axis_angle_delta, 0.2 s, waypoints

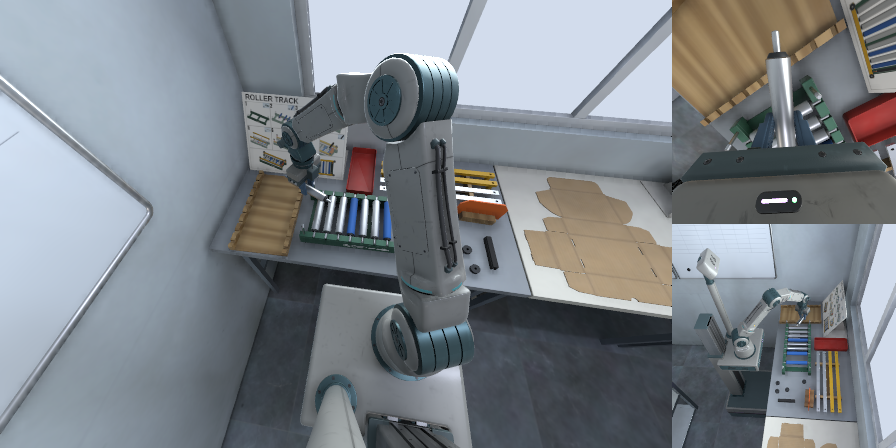R 485 330 134, 1 0 -100, 89 -46 0, 27. Base. Camera -8 160 731, 52 7 -85, 14 -99 0

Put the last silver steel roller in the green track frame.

position: -0.7 -6.4 0.1; rotation: -0.01 0.04 -1.00 12.0; gripper: 0.0
base: 0.0 0.0 0.0
